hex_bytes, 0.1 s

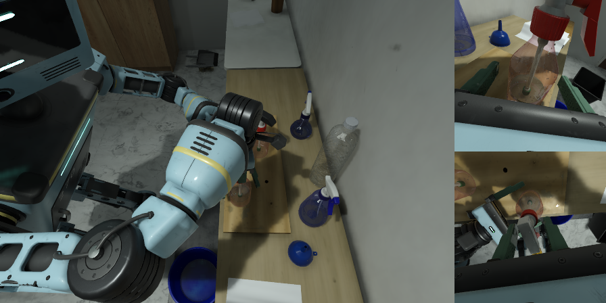R 10 532 322, 0 100 1, 11 1 -99, 44. L 8 650 327, 29 26 -92, -95 0 -30, 100. Base. Camera 720, -4 81 58, 100 5 0

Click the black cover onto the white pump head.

7D683572580181F7F29987FC80470B7F67CC80817F800800800
